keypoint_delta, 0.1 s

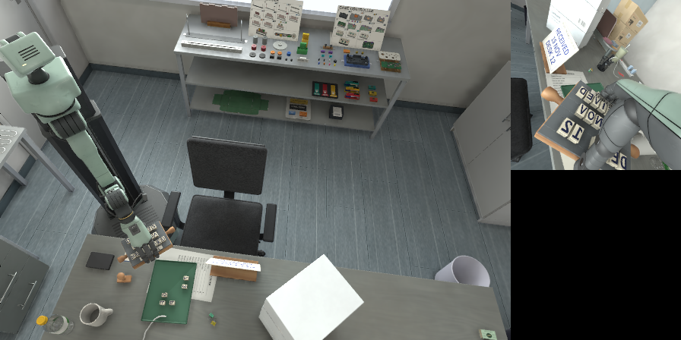R -406 1336 475, 0 100 0, 56 0 -83, 115, tips 19 -20 144, 28 132 145, 6 132 147, -16 132 143. Base. Camera 1500, 4 84 55, 100 -5 0

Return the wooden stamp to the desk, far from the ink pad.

R499492501501500500501499500t496524504i500482505m500488502r501493502 B500500500
